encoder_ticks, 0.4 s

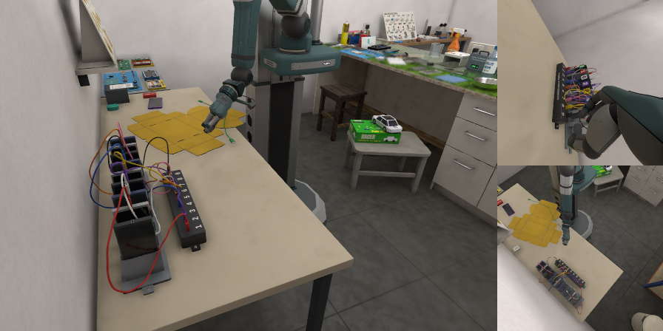R joints 59 46 126 -52 -33, 335 -468 126, -5 -55 -83, 81 -50 29, 6, tips 18 32 107, 18 62 108, 7 43 74. Torso joints 685. Base. Camera 1243 -693 556, -79 33 -51, 38 92 0
2718,2566,3481,1456,1670,6,18,32,107,18,62,108,7,43,74,685,0,0,2048

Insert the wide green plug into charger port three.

2756,2502,3557,1557,1931,6,18,31,106,18,62,108,7,43,75,685,0,0,2048
